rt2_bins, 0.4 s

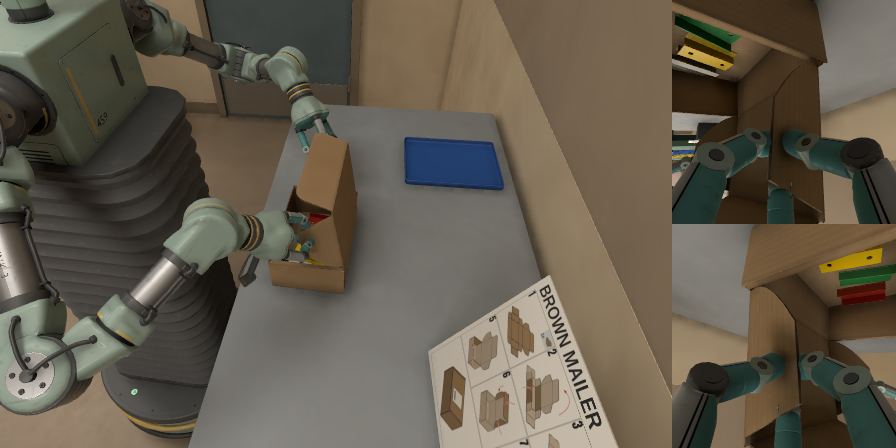R 500 -121 181, 49 58 -65, -53 79 30, 0, tips 0 -8 145, 6 5 146, -3 7 146. L 501 148 181, 49 -58 -65, 54 79 -30, 0, tips 0 7 144, 5 -5 146, -5 -7 145. Base. Camera 632 -672 802, -9 69 -72, 99 14 0

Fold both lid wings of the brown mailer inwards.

0 120 137 120 153 122 100 176 128 128 128 128 128 128 127 126 128 119 119 120 103 122 153 181 128 128 128 128 128 128 127 129 128 128 128 128
